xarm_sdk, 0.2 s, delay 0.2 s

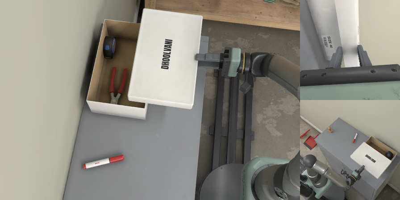R 369 -326 168, 99 0 -13, 13 0 99, 35. Camera 469 184 1133, 4 -35 -94, -99 -13 1
arm.set_servo_cartesian([368.9, -325.8, 168.3, 97.5, 0.1, 89.8])
arm.set_gripper_position(268)

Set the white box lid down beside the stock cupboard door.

arm.set_servo_cartesian([301.9, -332.3, 139.4, 97.5, 0.1, 90.0])
arm.set_gripper_position(0)
